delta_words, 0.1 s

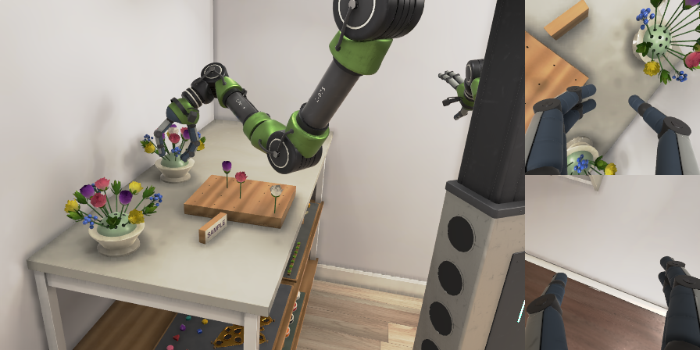R 634 309 1456, -5 22 97, -39 -90 18, 126, tips 0 -75 146, 12 74 147, -12 74 147. L -231 432 1159, -22 94 -25, -89 -30 -34, 45, tips 0 32 146, 12 -31 147, -12 -30 146. Base. Camera 1471, 1 39 92, 100 -3 0

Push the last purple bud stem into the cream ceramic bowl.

R right 0i500500500m500500500 L right 49 down 7 away 41 tipaway 6 cw 3 tipright 1 close 1t500501500i500500500m500500500 B500500500
